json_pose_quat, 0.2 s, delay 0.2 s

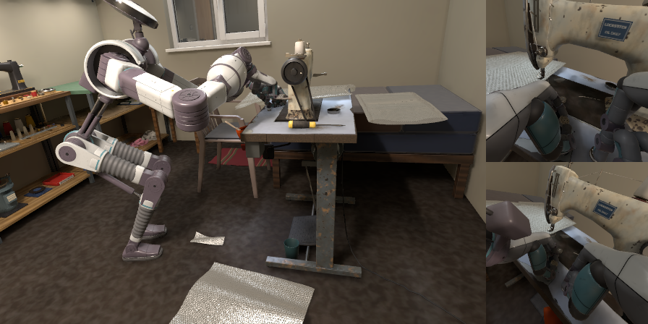R 752 -109 803, 1 20 -98, 100 1 2, 0, tips 29 55 100, 26 59 153, 8 54 93. L 820 -59 760, 18 -64 -75, -96 -27 0, 7, tips 25 -38 133, 27 -76 135, 9 -56 78. Base. Camera 522 -1602 1132, 6 92 -39, 99 -10 -8
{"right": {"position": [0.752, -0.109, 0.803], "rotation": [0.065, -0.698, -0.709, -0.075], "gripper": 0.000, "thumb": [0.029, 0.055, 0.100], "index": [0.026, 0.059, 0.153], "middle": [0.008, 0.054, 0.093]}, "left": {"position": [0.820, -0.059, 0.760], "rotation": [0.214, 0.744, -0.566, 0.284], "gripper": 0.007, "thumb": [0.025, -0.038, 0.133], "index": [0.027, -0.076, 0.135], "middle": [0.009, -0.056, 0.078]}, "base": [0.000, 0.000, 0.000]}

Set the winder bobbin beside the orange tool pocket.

{"right": {"position": [0.763, -0.115, 0.802], "rotation": [0.012, -0.607, -0.794, -0.013], "thumb": [0.030, 0.055, 0.099], "index": [0.026, 0.059, 0.154]}, "left": {"position": [0.820, -0.059, 0.759], "rotation": [0.213, 0.744, -0.566, 0.283], "gripper": 0.000, "thumb": [0.025, -0.044, 0.131], "index": [0.028, -0.069, 0.132], "middle": [0.009, -0.056, 0.079]}}
